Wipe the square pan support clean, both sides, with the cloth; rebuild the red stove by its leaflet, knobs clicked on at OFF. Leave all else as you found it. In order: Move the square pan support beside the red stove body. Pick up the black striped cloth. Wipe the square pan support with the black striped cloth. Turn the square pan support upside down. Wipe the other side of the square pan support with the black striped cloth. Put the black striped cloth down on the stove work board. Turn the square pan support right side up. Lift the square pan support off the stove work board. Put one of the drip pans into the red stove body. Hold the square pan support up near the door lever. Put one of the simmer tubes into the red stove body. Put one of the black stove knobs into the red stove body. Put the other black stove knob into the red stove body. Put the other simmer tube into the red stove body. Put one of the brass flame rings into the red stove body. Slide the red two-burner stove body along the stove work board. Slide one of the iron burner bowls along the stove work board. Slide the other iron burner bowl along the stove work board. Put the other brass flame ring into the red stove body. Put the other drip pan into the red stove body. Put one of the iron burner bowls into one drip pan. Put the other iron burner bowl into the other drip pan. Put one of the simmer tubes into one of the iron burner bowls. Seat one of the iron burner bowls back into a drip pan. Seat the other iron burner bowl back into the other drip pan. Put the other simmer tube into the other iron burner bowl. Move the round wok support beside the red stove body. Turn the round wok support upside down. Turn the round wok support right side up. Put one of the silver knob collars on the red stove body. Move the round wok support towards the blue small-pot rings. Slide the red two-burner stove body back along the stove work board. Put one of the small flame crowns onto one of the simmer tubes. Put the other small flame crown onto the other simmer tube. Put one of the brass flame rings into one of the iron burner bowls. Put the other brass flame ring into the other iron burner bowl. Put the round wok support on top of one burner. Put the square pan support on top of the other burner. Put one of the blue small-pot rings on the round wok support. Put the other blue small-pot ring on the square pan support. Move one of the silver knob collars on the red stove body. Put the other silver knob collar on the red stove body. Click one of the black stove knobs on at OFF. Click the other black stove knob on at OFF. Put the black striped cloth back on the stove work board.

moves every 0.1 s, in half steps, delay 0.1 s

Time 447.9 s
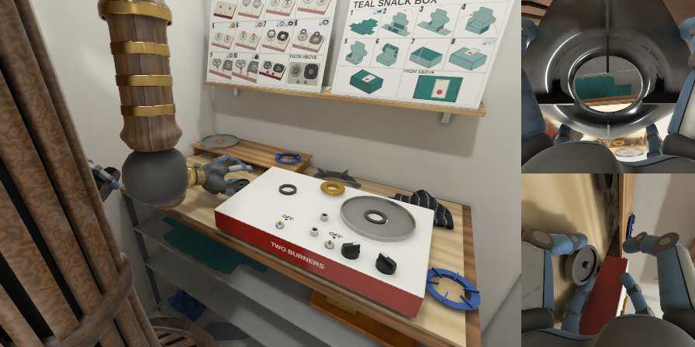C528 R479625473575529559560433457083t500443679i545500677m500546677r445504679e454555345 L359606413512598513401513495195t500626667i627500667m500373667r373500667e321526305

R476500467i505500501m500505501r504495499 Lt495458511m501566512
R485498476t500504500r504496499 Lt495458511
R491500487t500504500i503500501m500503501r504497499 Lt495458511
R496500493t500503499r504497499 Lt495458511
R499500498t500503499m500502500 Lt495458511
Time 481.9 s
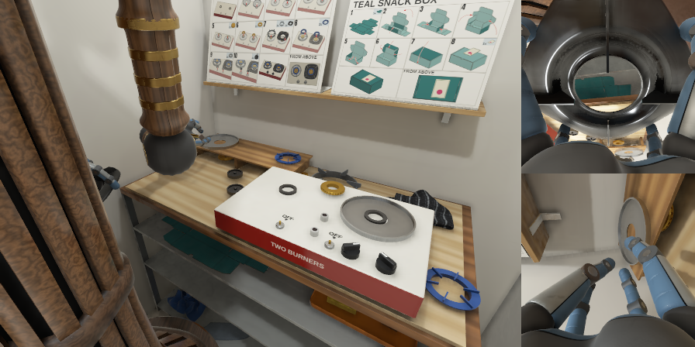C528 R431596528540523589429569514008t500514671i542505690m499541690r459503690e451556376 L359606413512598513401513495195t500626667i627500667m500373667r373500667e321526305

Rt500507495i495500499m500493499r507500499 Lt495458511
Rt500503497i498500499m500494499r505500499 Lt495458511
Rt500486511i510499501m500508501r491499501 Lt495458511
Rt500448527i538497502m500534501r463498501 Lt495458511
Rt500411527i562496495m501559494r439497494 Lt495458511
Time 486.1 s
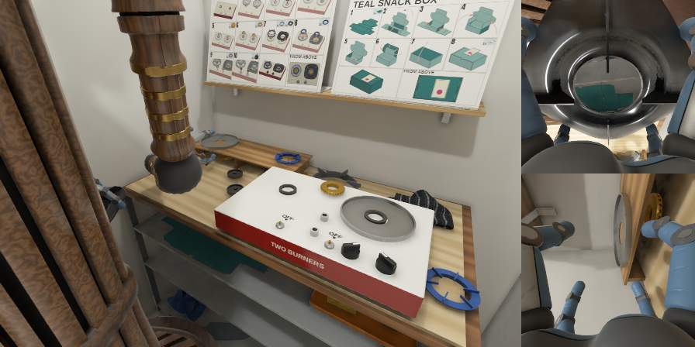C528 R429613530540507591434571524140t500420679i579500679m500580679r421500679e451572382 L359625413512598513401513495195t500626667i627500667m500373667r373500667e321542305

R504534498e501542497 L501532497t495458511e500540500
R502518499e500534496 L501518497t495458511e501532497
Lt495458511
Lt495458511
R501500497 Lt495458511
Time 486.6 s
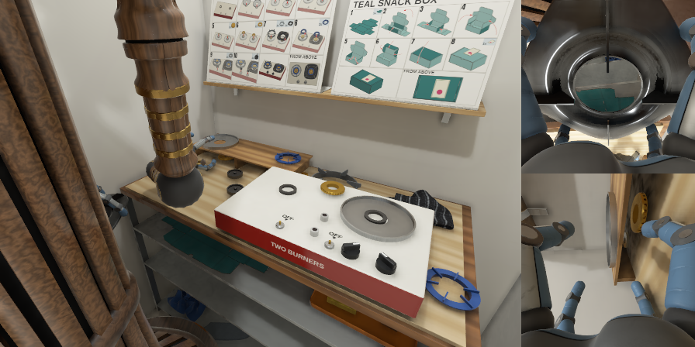C528 R429619530540507591434571524140t500420679i579500679m500580679r421500679e451581381 L359631413512598513401513495195t500626667i627500667m500373667r373500667e321551305

Lt495458511
Lt495458511
R500496500t500496500i505500500m500505500r495500500 Lt495458511
R502494504500496500500t500490500i510500500m500510500r489500500 Lt495458511
R505492509498492501500t500485500i515500500m500515500r485500500 Lt495458511
R507488514496488502500t500484500i516500500m500516500r484500500 Lt495458511
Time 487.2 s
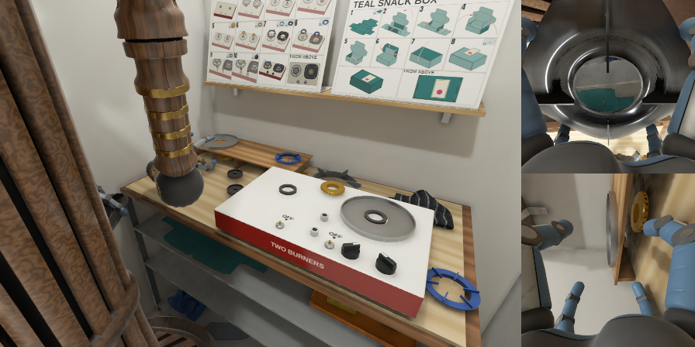C528 R429619531539507592433571523149t500416679i584500679m500584679r416500679e451581381 L359631413512598513401513495195t500626667i627500667m500373667r373500667e321551305

R510484520495484503500 Lt495458511
R511484521495482503500m500505500 Lt495458511
R509486522495484503500t500499500 Lt495458511
R508488525495488503500 Lt495458511
R510492524496490502500 Lt495458511
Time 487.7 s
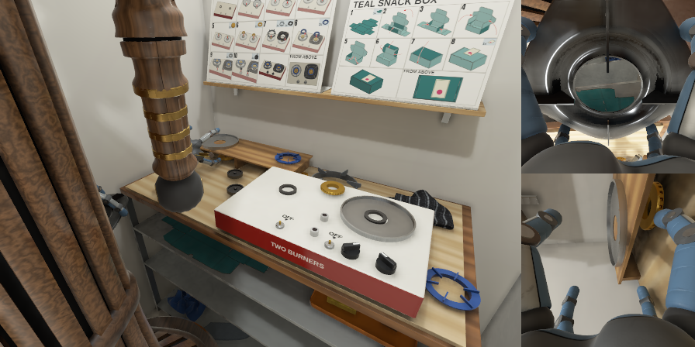C528 R431616537526513596430570510180t500400679i600500679m500600679r400500679e451581377 L359631413512598513401513495195t500626667i627500667m500373667r373500667e321551305

R511496526498490501500 Lt495458511
R511498526498492501500 Lt495458511
R511498526496494502500 Lt495458511
R509500522496494502500 Lt495458511
R508500520 Lt495458511
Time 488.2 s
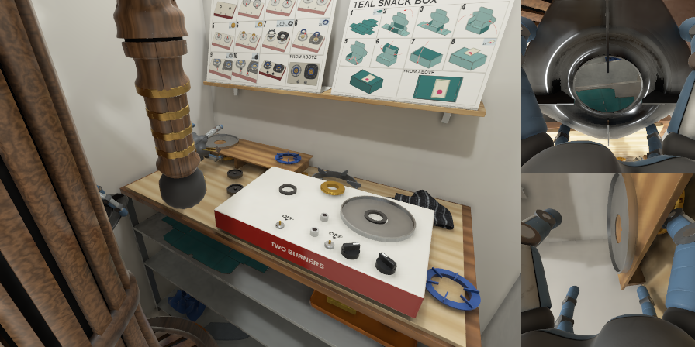C528 R433615544519516597428570502180t500400679i600500679m500600679r400500679e453581380 L359631413512598513401513495195t500626667i627500667m500373667r373500667e321551305

R506498517 Lt495458511
R506500515 Lt495458511
R504504512 Lt495458511
R503504505 Lt495458511
R501506502 Lt495458511
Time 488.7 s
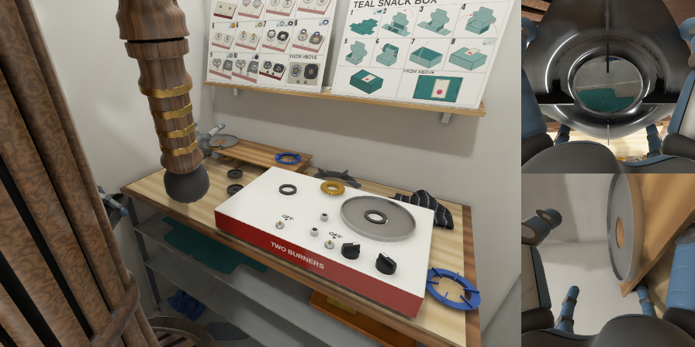C528 R435616550517517597428569501180t500400679i600500679m500600679r400500679e454580385 L359631413512598513401513495195t500626667i627500667m500373667r373500667e321551305

R502504499 Lt495458511
R501502497 Lt495458511
Ri501501499 Lt495458511
Lt495458511
Ri503502499 Lt495458511
Lt495458511
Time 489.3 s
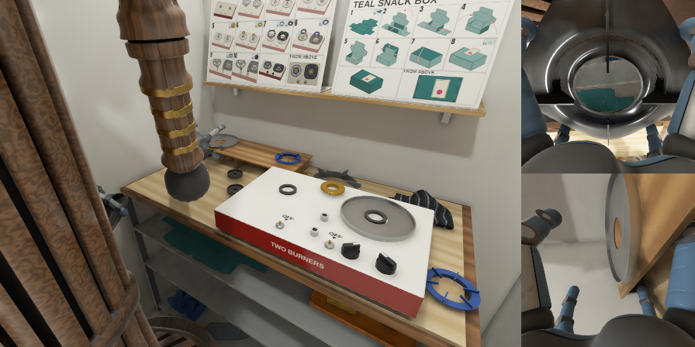C528 R435617550517517597428570500180t500400679i598499679m500600679r400500679e454580386 L359631413512598513401513495195t500626667i627500667m500373667r373500667e321551305

Ri504503499 Lt495458511
R500500496 Lt495458511
R499500494i504503499 Lt495458511
R495500491 Lt495458511
R493500486i505504499 Lt495458511
R491500478i505504498 Lt495458511
R488500472i506504498 Lt495458511
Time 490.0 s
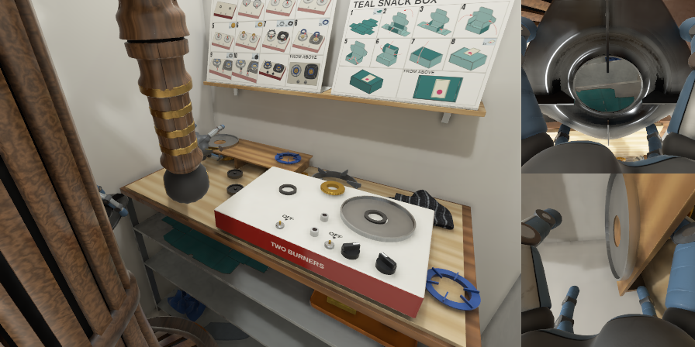C528 R434617548517517597429570500180t500400679i598499679m500600679r400500679e454580384 L359631413512598513401513495195t500626667i627500667m500373667r373500667e321551305

R486502469i506504498 Lt495458511r563500512
R483502466 Lt495458511
R482502464i507505498 Lt495458511
R483502462 Lt495458511
R483500462 Lt495458511
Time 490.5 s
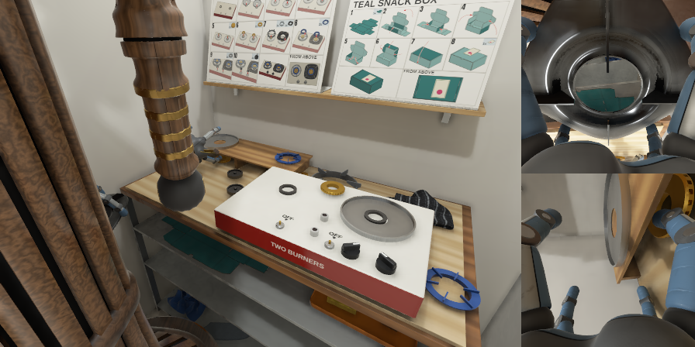C528 R430617540517516597429570501180t500400679i598499679m500600679r400500679e452581378 L359631413512598513401513495195t500626667i627500667m500373667r373500667e321551305

R484502459i507505498 Lt495458511
R486502455i508505498 Lt495458511
R491502451i508505498 Lt495458511
R491502448i508506498 Lt495458511
R492502446i508506498 Lt495458511
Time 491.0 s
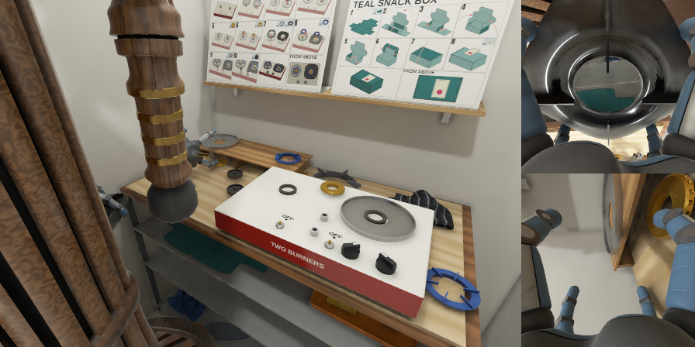C528 R427617530517516597429570500180t500400679i599499679m500600679r400500679e450581368 L359631413512598513401513495195t500626667i627500667m500373667r373500667e321551305

R494502445 Lt495458511
R494502445 Lt495458511r563499512
R494504445i509505497 Lt495458511
R494504449 Lt495458511
R495504455 Lt495458511
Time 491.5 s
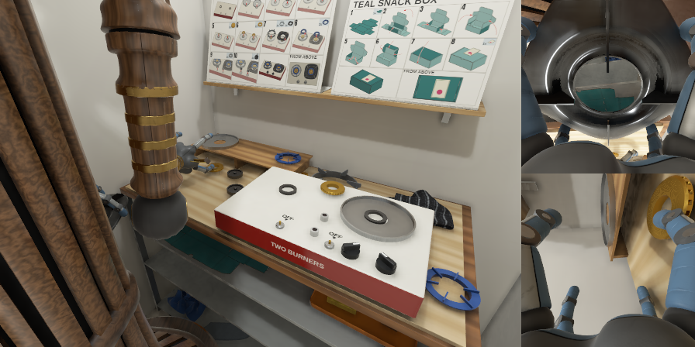C528 R425617516517516597429570500180t500400679i598500679m500600679r400500679e448581354 L359631413512598513401513495195t500626667i627500667m500373667r373500667e321551305

R497504463i510505497 Lt495458511
R498504474 Lt495458511
R499504485 Lt495458511
R500504491 Lt495458511
Ri511505497 Lt495458511
